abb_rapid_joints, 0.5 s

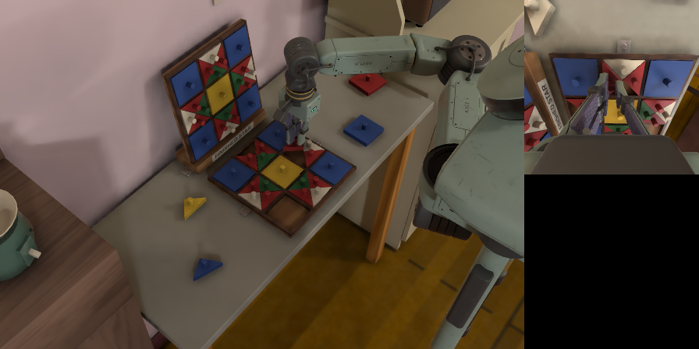R joints 70 99 -80 118 -78 95 -41, 640 -75 61, 0 0 -100, -100 -1 0, 10. Torso joints 592. Base. Camera 56 736 1133, 41 -48 -77, -77 -64 -1
MoveAbsJ [70.3,98.6,-80.1,118.0,-77.8,94.6,-41.4], vmax, fine, tool0;
g_MoveTo 9.9;
Set_torso [592.0];
Set_base [0.0,0.0,0.0];

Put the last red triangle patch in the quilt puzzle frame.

MoveAbsJ [70.2,98.1,-80.8,118.2,-78.6,94.2,-42.3], vmax, fine, tool0;
g_MoveTo 0.3;
Set_base [-0.1,-0.1,0.0];
